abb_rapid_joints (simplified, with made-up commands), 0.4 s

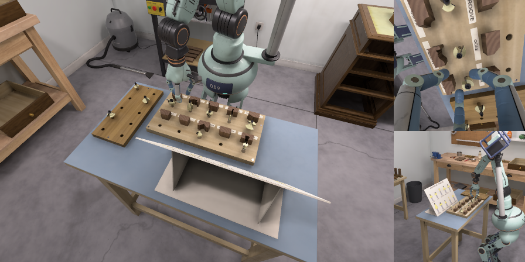R joints 16 5 130 5 36 25, 309 -91 76, -1 1 -100, 72 -69 -1, 42, tips 0 -29 147, 25 14 147, -25 15 147. Torso joints 215. Base. Camera 845 191 612, -57 -23 -79, -36 93 -1
MoveAbsJ [15.8,5.2,130.4,4.8,35.7,24.5], v10, fine, tool0;
g_MoveTo 42.3;
Set_thumb [0.0,-29.3,146.6];
Set_index [24.8,14.4,146.7];
Set_middle [-25.4,14.9,146.6];
Set_torso [214.8];
Set_base [0.0,0.0,0.0];

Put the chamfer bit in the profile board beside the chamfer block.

MoveAbsJ [30.7,12.5,121.9,7.8,37.6,7.5], v300, fine, tool0;
g_MoveTo 42.4;
Set_thumb [0.0,-29.4,146.6];
Set_index [24.3,14.5,146.3];
Set_middle [-25.6,14.9,146.6];
Set_base [-0.1,0.1,0.0];
